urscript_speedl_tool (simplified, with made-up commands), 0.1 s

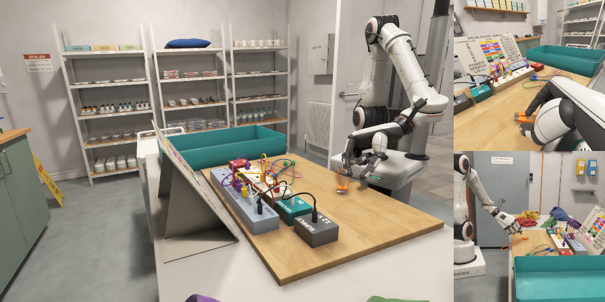R 389 311 718, -43 79 -45, -76 -4 65, 6, tips 21 47 177, 22 86 178, 9 62 105, -14 57 93, -30 55 84. Base. Camera 388, -2 29 96, 100 6 0

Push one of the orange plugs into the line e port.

speedl(in_tool([-0.004, -0.001, 0.002, 0.00, 0.00, 0.00]), a=5)
rq_move(245)
set_thumb([0.000, 0.000, 0.000])
set_index([0.000, 0.000, 0.000])
set_middle([0.000, 0.000, 0.000])
set_ring([0.000, 0.000, 0.000])
set_little([0.000, 0.000, 0.000])
set_base([0.000, 0.000, 0.00])
